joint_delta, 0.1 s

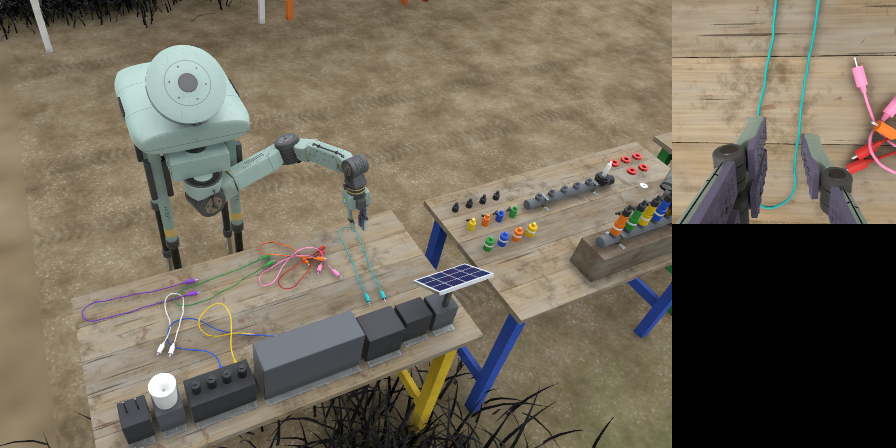R joints -106 100 69 90 -100 -100 13, 521 466 985, 18 6 -98, -1 -100 -6, 26. Torso joints 599. Base. Camera 1728 -287 2399, -62 34 -71, 42 91 7

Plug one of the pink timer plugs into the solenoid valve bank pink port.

R500500500499500500501500 B503468500
